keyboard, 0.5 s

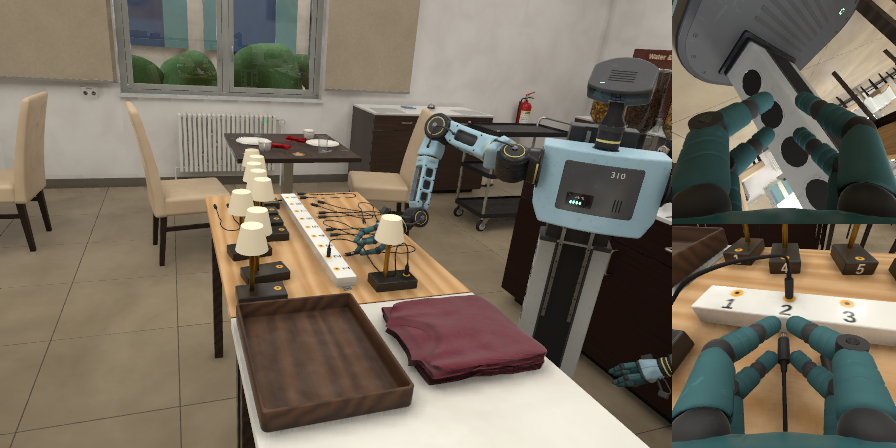R 121 609 1411, -83 33 -45, -48 0 88, 3, tips 18 -10 131, 19 10 131, -19 13 132, -19 -13 132. L 1010 988 1319, -67 63 39, -74 -53 -41, 17, tips 19 17 131, 19 -17 131, -19 -16 131, -19 17 131. Base. Camera 1465, 2 36 93, 100 -7 0

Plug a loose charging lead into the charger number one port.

R> middle 0 -3 -1 ring 0 5 -1
